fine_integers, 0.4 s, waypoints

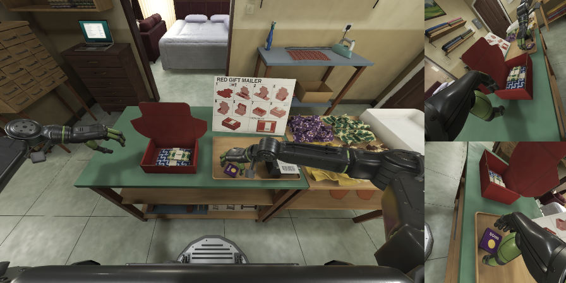R 430 -88 837, 0 0 -100, 53 85 -1, 76, tips 15 1 125, 21 92 125, 4 92 125, -13 93 122, -27 93 108. L 457 387 961, 17 -28 -95, -48 81 -33, 40, tips 15 -19 125, 24 -74 125, 6 -74 125, -10 -40 66, -21 -39 60. Base. Head 0 49. Camera 101 2 1402, 66 0 -75, 0 -100 0
43029,-8827,83653,-8605,-30179,92,7592,1497,122,12465,2078,9202,12533,442,9225,12509,-1255,9293,12170,-2731,9271,10793,45652,38746,96059,-7946,29092,-4862,4014,1522,-1915,12452,2368,-7408,12526,643,-7450,12530,-954,-4011,6621,-2140,-3881,5993,0,0,0,5,8516

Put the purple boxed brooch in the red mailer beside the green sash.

43039,-8846,82268,-8608,-30197,71,7597,1511,89,12463,2075,9198,12475,438,9206,12508,-1262,9352,12169,-2791,9364,10777,45667,38749,96044,-7943,29090,-4865,4046,1530,-1882,12456,2366,-7429,12529,640,-7417,12576,-955,-4013,6630,-2118,-3958,5949,-5,5,-2,-1,8516
